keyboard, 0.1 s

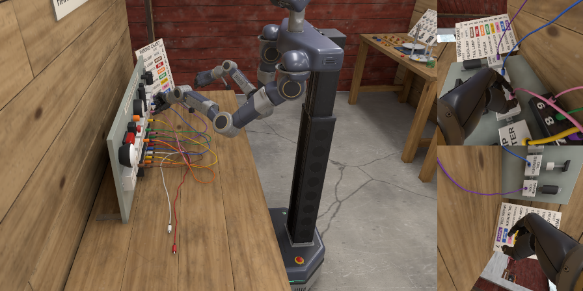R -111 762 1900, -36 64 67, -88 0 -48, 13, tips 15 27 125, 15 66 125, 6 44 74, -10 41 66, -21 40 59. L -318 762 1573, -76 64 -5, 7 1 -100, 8, tips 15 -30 124, 15 -63 125, 7 -43 74, -10 -40 66, -21 -39 60. Base. Camera 1733, 0 52 85, 100 0 0

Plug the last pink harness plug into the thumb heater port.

R> x1 L> x6 thumb -1 -1 0 index 0 1 0
